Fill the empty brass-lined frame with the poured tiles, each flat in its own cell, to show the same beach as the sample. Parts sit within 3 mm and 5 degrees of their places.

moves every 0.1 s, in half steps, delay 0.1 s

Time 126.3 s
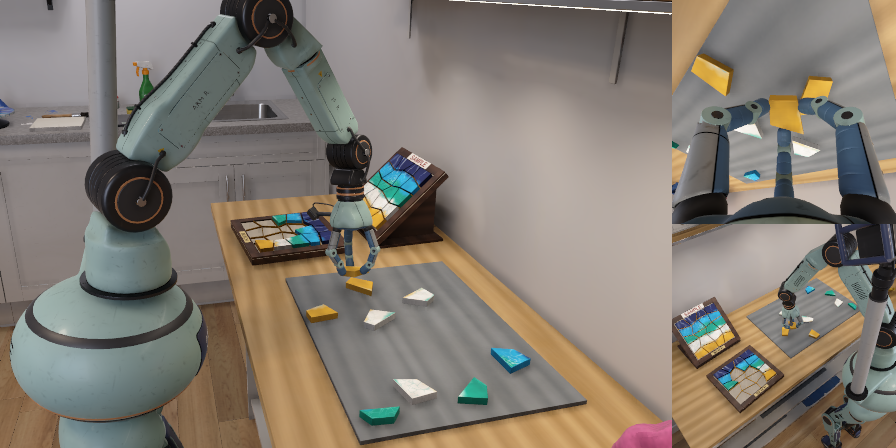C521 R509644562504598483582507557036t500474646i523513647m478513646e466513538

R412502601498532495500
R414502601498532495500
R412500601498532495500
R412500601498532495500
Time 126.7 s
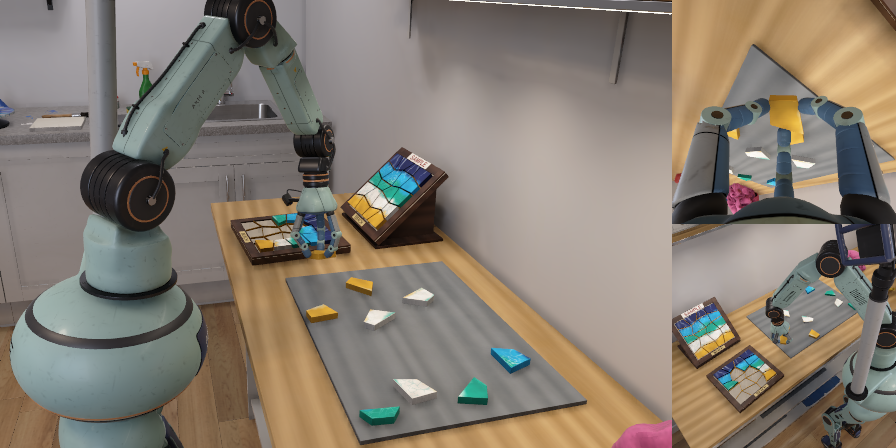C521 R490644585505598479593503536036t500474646i523513647m478513646e457514551

R413500603498532495500
R414500601498532495500
R414500601497532493500
R415500598499530492500
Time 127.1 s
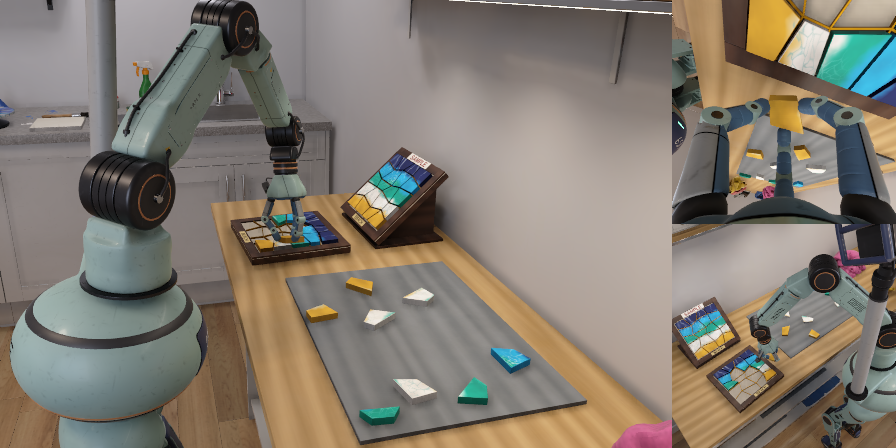C521 R471644607505597475599499513036t500474646i523513647m478513646e447519564

R423502587499526494500
R436504573500522496500
R454508554500518496500
R472512535499512498500
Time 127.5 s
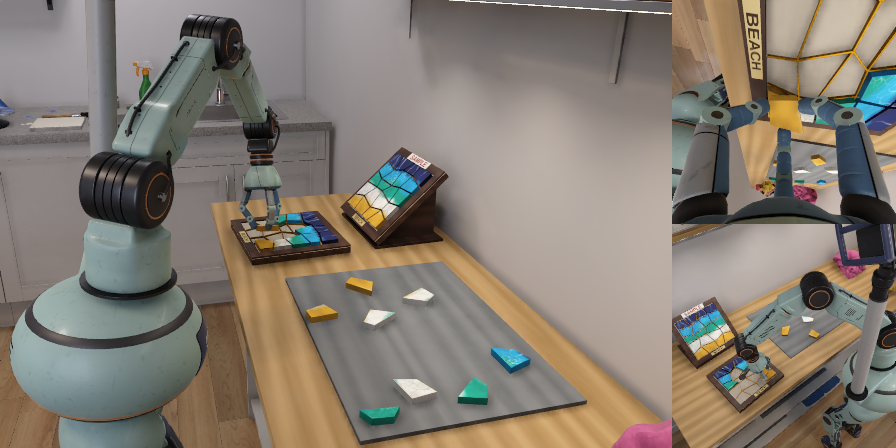C521 R455644625505596472600493494036t500474646i523513647m478513646e438528576

R485512520500506500500t500504499i492497498m504498499
R493506508t500503499i494497498m503499499
Ri493497498
hold
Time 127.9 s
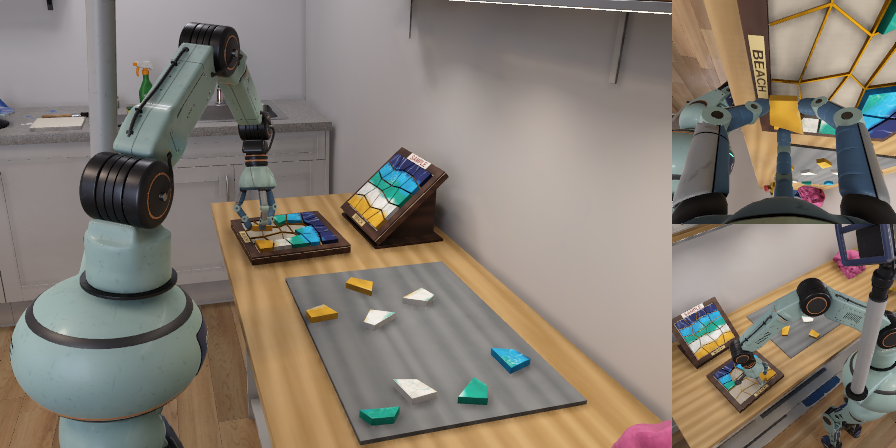C521 R452646629504596472599492490037t500474646i523514647m477513646e436532579

hold
hold
hold
R501508502502504499500
R501516502503508497500
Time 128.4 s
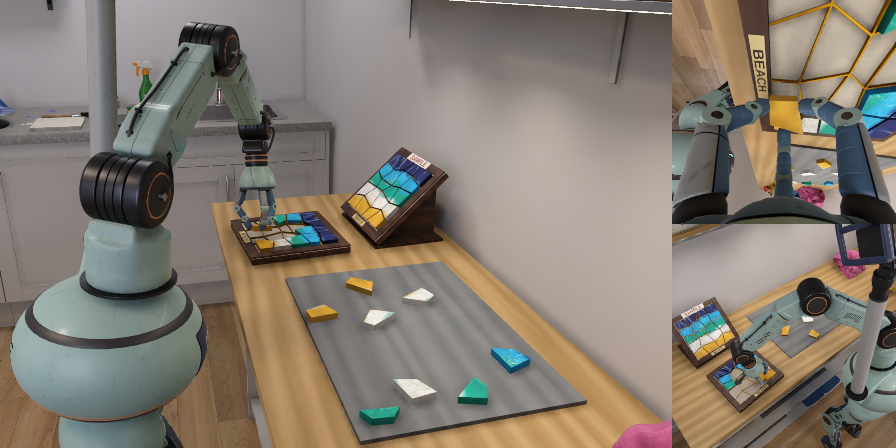C521 R452646629504596472599492490037t500474646i522514647m477513646e436532579

R500522500
R500524500
R500520500
R500514500t500502499i495496498m503499499
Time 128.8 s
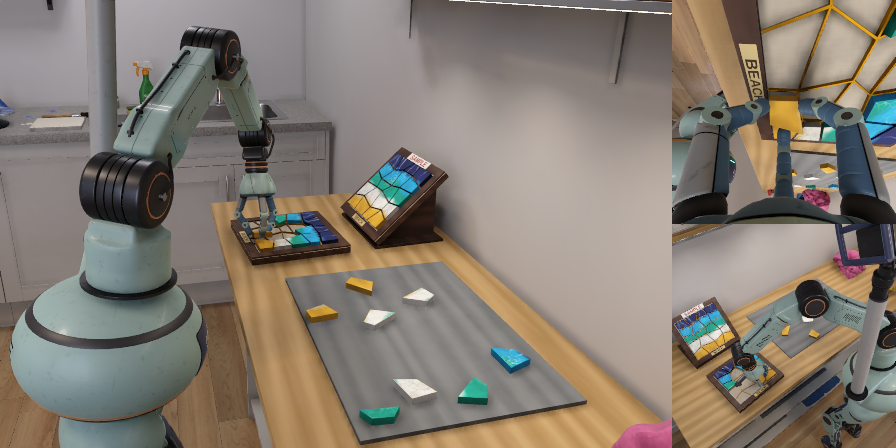C521 R452651629505596473599491486037t500474646i522514647m477513646e437534581

Rt500501500i498499500m501500500
Rt500499500i501501500m499501500
R500500500t500497500i503502500m497502500
Rt500495500i504502500m496502500
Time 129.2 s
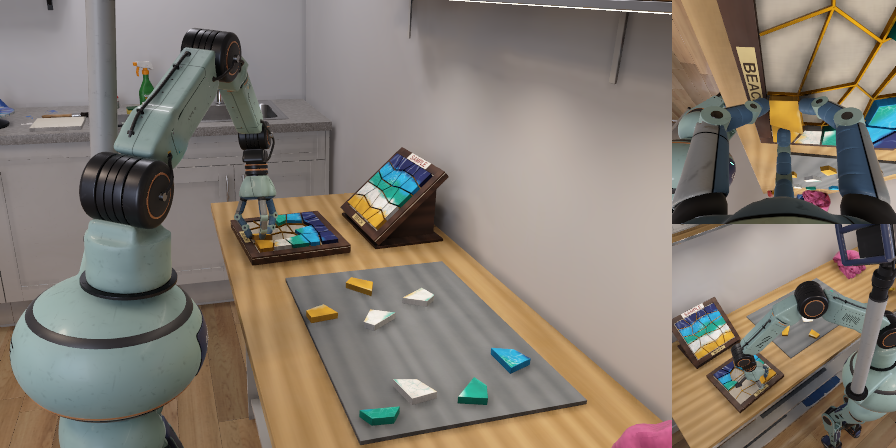C521 R452652629505596473599491486039t500473646i524515647m476514647e437535581

Rm497502500
Rt500498500i503501500
hold
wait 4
R500486500
